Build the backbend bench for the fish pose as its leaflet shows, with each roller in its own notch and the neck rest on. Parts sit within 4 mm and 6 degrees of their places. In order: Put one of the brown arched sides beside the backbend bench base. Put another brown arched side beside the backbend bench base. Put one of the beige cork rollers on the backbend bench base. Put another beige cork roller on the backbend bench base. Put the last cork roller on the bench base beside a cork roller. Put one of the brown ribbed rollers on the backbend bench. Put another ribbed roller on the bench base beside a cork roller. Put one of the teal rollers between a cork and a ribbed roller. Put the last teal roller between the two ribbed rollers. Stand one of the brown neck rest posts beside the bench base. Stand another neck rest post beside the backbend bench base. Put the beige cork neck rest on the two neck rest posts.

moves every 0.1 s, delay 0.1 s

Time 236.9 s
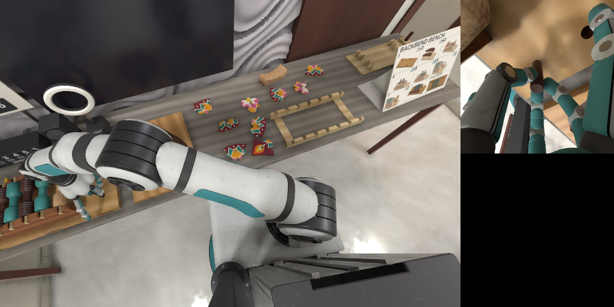C564 R371692302498600499594502535012t500487646i589471645m509511646r491512646l411471645e460579286

R501504499
R501504499
R502504499
R502504500
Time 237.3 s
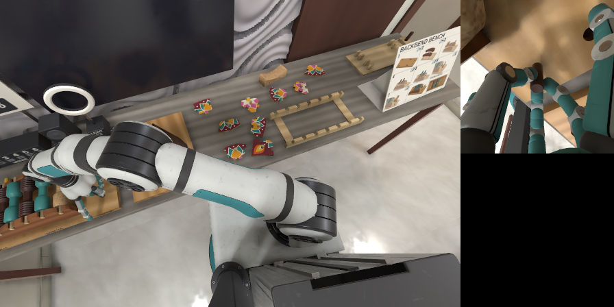C564 R371694302498600499594502535012t500487646i589471645m509511646r491512646l411471645e460580286

R501504500
hold
hold
hold
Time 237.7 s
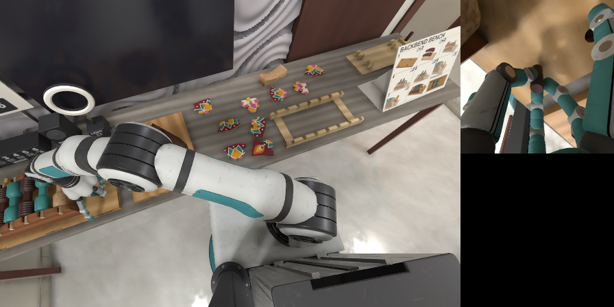C564 R371695302498600499594502535012t500487646i589471645m509511646r491512646l411471645e459581286

Rt500508496m496494497r504494497
Rt500499500m500499500r500499500
Rm500501500r500501500
Rm500501500r500501500
R501499500t500500499m500501499r500501499
R501498500t500499499m501501499r499501499
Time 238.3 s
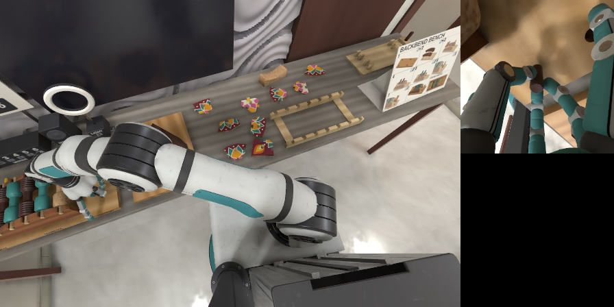C564 R371695302498600499594502535016t500485647i589471645m510513647r490514647l411471645e459581286

R501496499t500495499i502499499m503504499r497504499l498500499
R502492499t500490500i511496494m505507500r495507500l489496494
R502483500i513496492m505507501r495507501l484495491
R503475501i513496492r497504501l485495490
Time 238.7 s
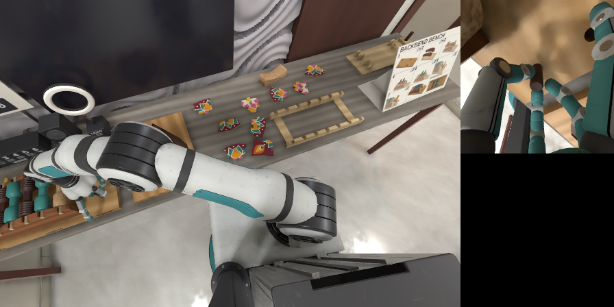C564 R371693302498600499594502535029t500477646i595469642m513517646r487518646l404469642e460579286

R508475504i511496492l488496491
R515479509i509497493l492497493
R526485516i507498494l494498495
R536490523500499500500i505499496
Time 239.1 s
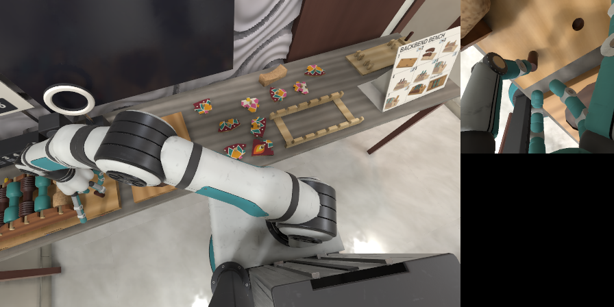C564 R374684304498600499594502535035t500474646i608465634m515520647r485521646l391464632e464572287

R543494528500498499500
R546496529
R546499530500498500500
R546500530
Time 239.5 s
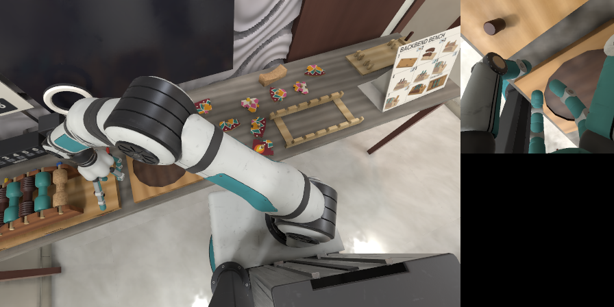C564 R392681316498600499593502536035t500474646i613464629m515520647r485521646l387463629e473560291

R547501529501498499500
R547502529501498499500
R546502530500498499500
R547501530500498499500
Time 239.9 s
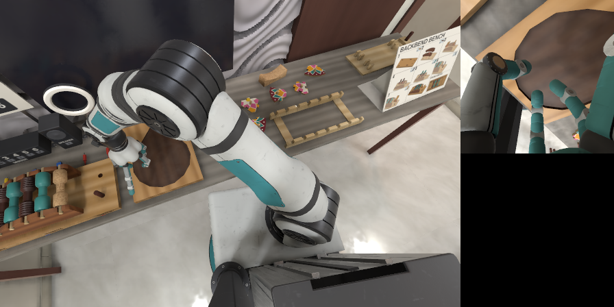C564 R412682329498600499592502539035t500474646i613464629m515520647r485521646l387463629e483552297

R547501530500498500500
R546502529501498500500
R546502529501498499500
R546501529500498499500
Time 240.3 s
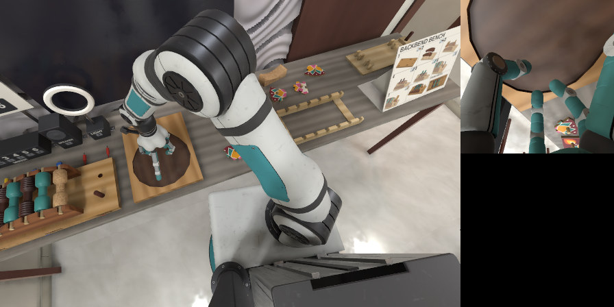C564 R434684344498600499590502543035t500474646i613464629m515520647r485521646l387463629e494547304

R547502529
R547502530501498500500
R547501530
R546501529500498499500
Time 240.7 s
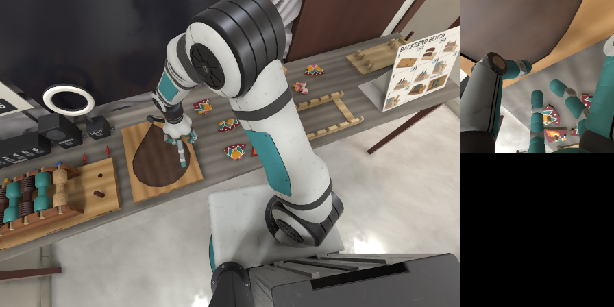C564 R452685356498600499589502545035t500474646i613464629m515520647r485521646l387463629e501545309

R545502528500498499500
R543502527
R538501524501499499500
R531500519
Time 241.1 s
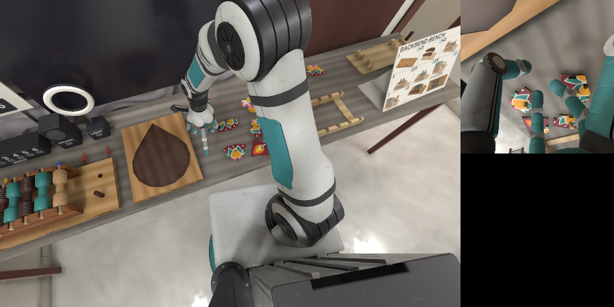C564 R472686368498600499588502547035t500474646i613464629m515520647r485521646l387463629e509545315

R523500514
R516500509
R508500504
hold
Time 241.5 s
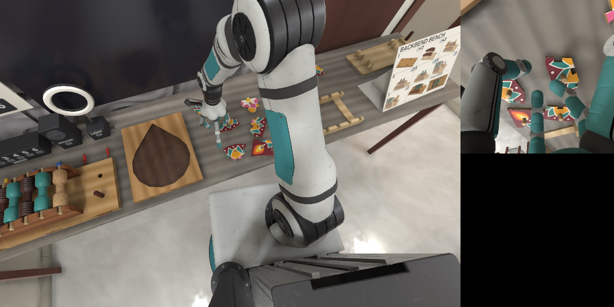C564 R482686375499600499588501548035t500474646i613464629m515520647r485521646l387463629e513545318

R501499499
hold
hold
B501498500
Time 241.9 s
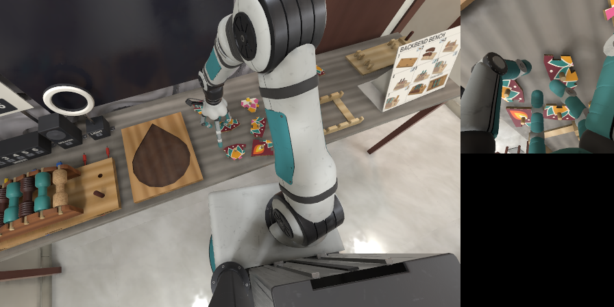C564 R483686375499600499588501548035t500474646i613464629m515520647r485521646l387463629e514545318

B503493500
B504487500
B506481500
B508476500
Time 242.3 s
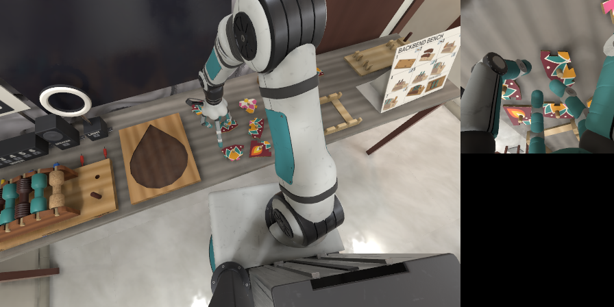C564 R483686376500600499588501548035t500474646i613464629m515520647r485521646l387463629e513545318

B510471500
B512466500
B513462500
B515458500
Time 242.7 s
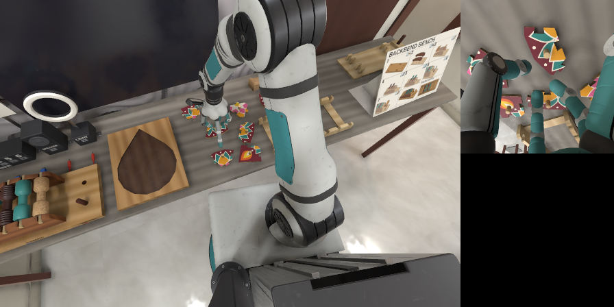C564 R483686376499600499588501548035t500474646i613464629m515520647r485521646l387463629e512545317

B516453500
B517449499
B519446499
B520443500
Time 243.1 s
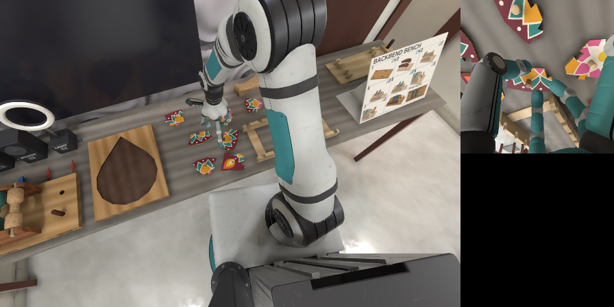C564 R483686376499600499588501548035t500474646i613464629m515520647r485521646l387463629e511545317

B521440500
B522437500
B522435500
B523434500
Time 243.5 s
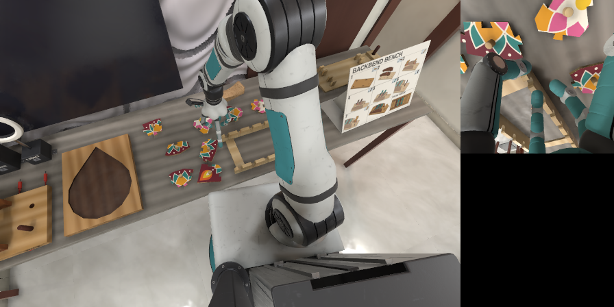C564 R483686375499600499588501548035t500474646i613464629m515520647r485521646l387463629e511545317

B523433499
B523431499
B524431500
B524431500
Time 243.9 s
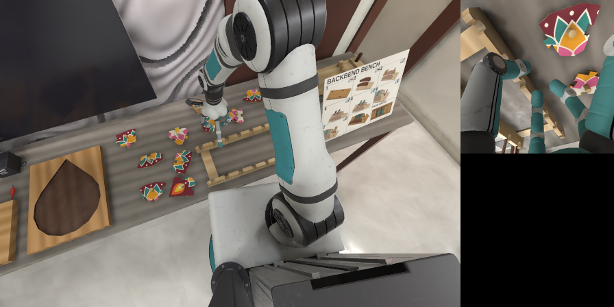C564 R483686375499600499588501548035t500474646i613464629m515520647r485521646l387463629e510545316

B524431500
B523432500
B523434500
B522436499
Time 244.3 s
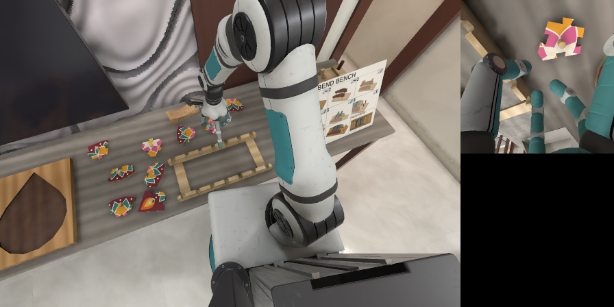C564 R482686375499600499588501548035t500474646i613464629m515520647r485521646l387463629e510545316

B522437499
B521440500
B520443500
B518446500
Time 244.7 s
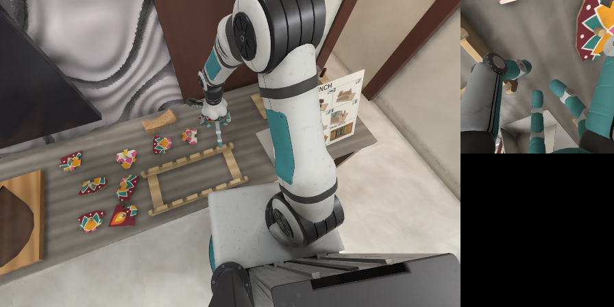C564 R482687375499600499588501548035t500474646i613464629m515520647r485521646l387463629e510545316

B517449500
B516453500
B515458500
B513462500
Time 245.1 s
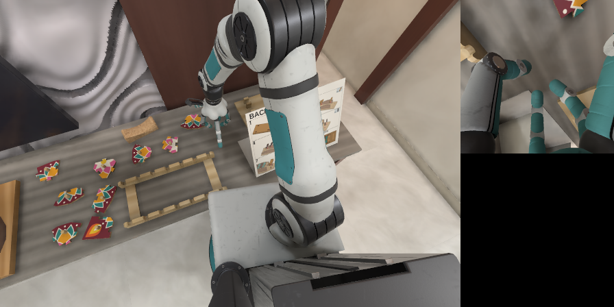C564 R482686375499600499588501548035t500474646i613464629m515520647r485521646l387463629e511545317

B511467499
B510472499
B508477500
B506482500
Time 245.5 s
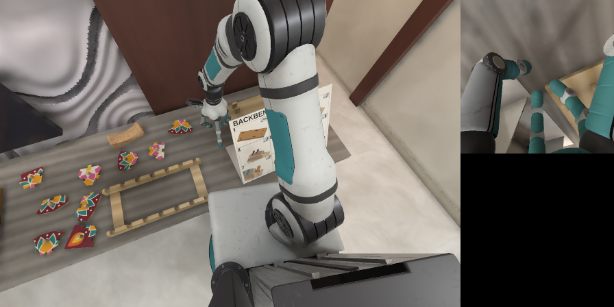C564 R482686375499600499588501548035t500474646i613464629m515520647r485521646l387463629e512545317

B505487500
B503492500
hold
hold
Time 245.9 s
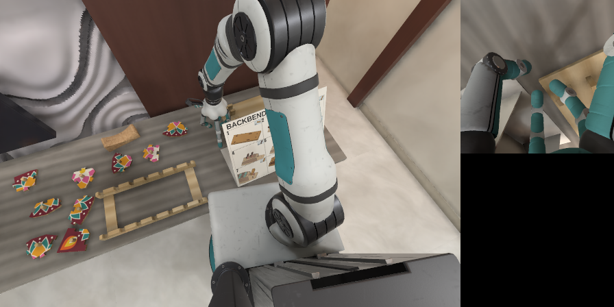C564 R482687375499600499588501548035t500474646i613464629m515520647r485521646l387463629e513545318

R505489502
R511480506
R522479513
R531483520
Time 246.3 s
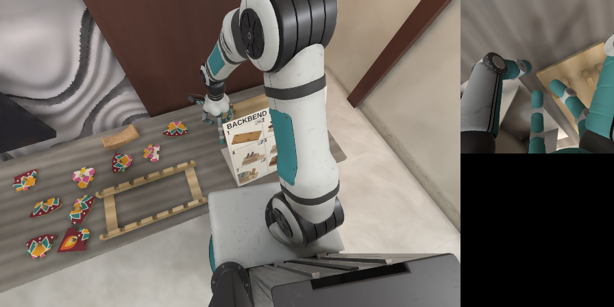C564 R486681377499600499588501548035t500474646i613464629m515520647r485521646l387463629e516543317

R539487526500499500500
R544491529500498500500
R546495530500498500500
R546498530500498499500
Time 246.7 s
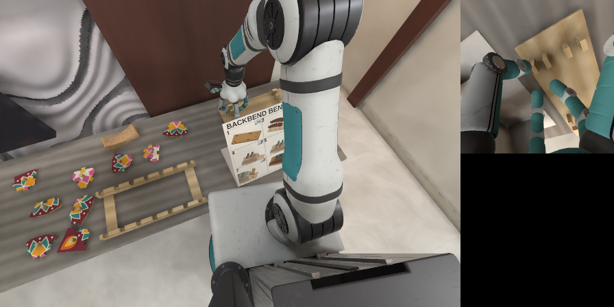C564 R503676389499600499587502549035t500474646i613464629m515520647r485521646l387463629e523542319

R546499530501498499500
R546500530501498500500
R546500529500498500500
R546500530500498499500
